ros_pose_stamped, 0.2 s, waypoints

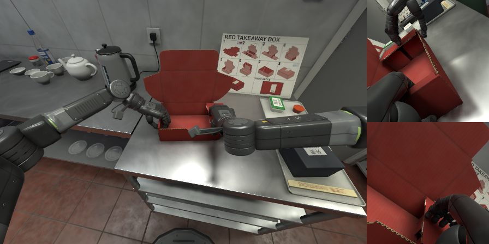R 519 -111 880, 38 0 -93, 93 0 38, 65, tips 15 7 125, 21 86 125, 5 87 126, -12 87 122, -28 89 109. L 542 100 821, -4 -15 -99, -3 99 -15, 4, tips 15 -38 122, 17 -56 124, 4 -57 124, -13 -58 120, -28 -58 109. Base. Head 0 38. Camera 151 2 1276, 69 0 -73, 1 -100 0
right_pose: {position: {x: 0.5185, y: -0.1106, z: 0.8798}, orientation: {x: 0.694, y: 0.694, z: 0.136, w: 0.138}}
right_gripper: {position: 0.0646}
right_thumb: {thumb_x: 0.0149, thumb_y: 0.0071, thumb_z: 0.1247}
right_index: {index_x: 0.0214, index_y: 0.0865, index_z: 0.1253}
right_middle: {middle_x: 0.0045, middle_y: 0.0871, middle_z: 0.1257}
right_ring: {ring_x: -0.0124, ring_y: 0.0870, ring_z: 0.1217}
right_little: {little_x: -0.0279, little_y: 0.0889, little_z: 0.1092}
left_pose: {position: {x: 0.5422, y: 0.0996, z: 0.8206}, orientation: {x: 0.015, y: -0.997, z: 0.074, w: 0.019}}
left_gripper: {position: 0.0035}
left_thumb: {thumb_x: 0.0146, thumb_y: -0.0377, thumb_z: 0.1222}
left_index: {index_x: 0.0167, index_y: -0.0559, index_z: 0.1244}
left_middle: {middle_x: 0.0040, middle_y: -0.0566, middle_z: 0.1244}
left_ring: {ring_x: -0.0125, ring_y: -0.0582, ring_z: 0.1204}
left_little: {little_x: -0.0279, little_y: -0.0583, little_z: 0.1088}
base: {forward: 0.0000, left: 0.0000, turn_left: 0.000}
head: {pan: 0.006, tilt: 0.665}

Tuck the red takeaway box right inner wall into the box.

right_pose: {position: {x: 0.5165, y: -0.1119, z: 0.8668}, orientation: {x: 0.696, y: 0.697, z: 0.121, w: 0.123}}
right_gripper: {position: 0.0501}
right_thumb: {thumb_x: 0.0148, thumb_y: 0.0070, thumb_z: 0.1247}
right_index: {index_x: 0.0214, index_y: 0.0862, index_z: 0.1253}
right_middle: {middle_x: 0.0038, middle_y: 0.0772, middle_z: 0.1263}
right_ring: {ring_x: -0.0124, ring_y: 0.0863, ring_z: 0.1217}
left_pose: {position: {x: 0.5437, y: 0.0980, z: 0.8207}, orientation: {x: 0.017, y: -0.996, z: 0.079, w: 0.050}}
left_gripper: {position: 0.0000}
left_thumb: {thumb_x: 0.0188, thumb_y: -0.0635, thumb_z: 0.1102}
left_index: {index_x: 0.0194, index_y: -0.0388, index_z: 0.1169}
left_middle: {middle_x: 0.0045, middle_y: -0.0495, middle_z: 0.1209}
left_ring: {ring_x: -0.0125, ring_y: -0.0572, ring_z: 0.1203}
left_little: {little_x: -0.0276, little_y: -0.0562, little_z: 0.1082}
